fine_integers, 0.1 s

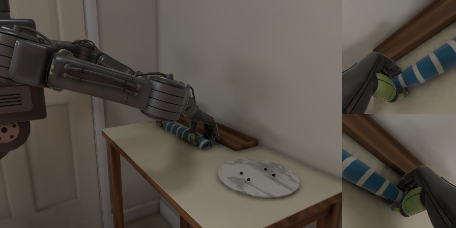R 602 -86 16, 4 1 -100, 100 7 4, 20, tips 15 26 125, 21 62 125, 4 60 126, -12 60 122, -28 90 109. L 588 164 18, 5 0 -100, -100 -7 -5, 22, tips 15 -24 126, 21 -62 126, 4 -62 126, -13 -60 122, -27 -62 109. Base. Camera 44 -886 396, 46 84 -28, 88 -48 0
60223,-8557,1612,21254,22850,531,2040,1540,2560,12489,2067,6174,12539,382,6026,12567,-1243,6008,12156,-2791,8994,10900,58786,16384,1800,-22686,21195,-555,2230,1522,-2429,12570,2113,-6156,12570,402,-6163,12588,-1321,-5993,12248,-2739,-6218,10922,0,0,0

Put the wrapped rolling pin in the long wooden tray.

60267,-8562,1507,21242,22832,552,194,1540,3160,12489,2067,5674,12539,382,5426,12567,-1243,5508,12156,-2774,9014,10903,58822,16403,1773,-22703,21177,-553,691,1529,-2774,12430,2113,-5556,12570,402,-5563,12588,-1221,-5793,12148,-2739,-5718,10922,-8,-4,1
